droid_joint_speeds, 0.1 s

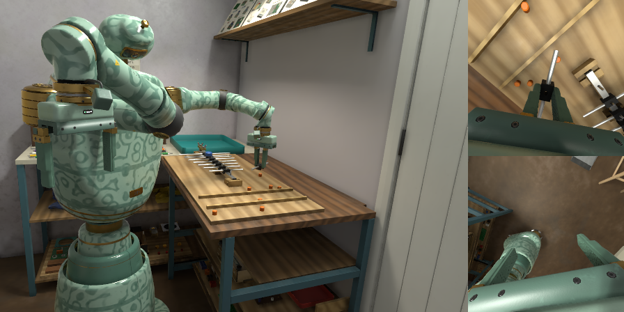R joints 97 -24 60 114 9 162 17, 412 -390 271, 0 0 -100, 0 -100 0, 110. L joints 112 83 -106 115 120 -101 -31, 419 423 120, 1 0 -100, -100 7 -1, 21. Torso joints 252. Base. Camera 892 -747 440, -44 87 -23, 88 46 6

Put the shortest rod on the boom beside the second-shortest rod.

[0.00, 0.00, 0.00, 0.00, 0.00, 0.00, 0.00, 0.00, -0.03, 0.58, 0.13, 0.71, -0.06, -0.22, -0.60, 1.00, 0.000, 0.000, 0.000, 0.00]
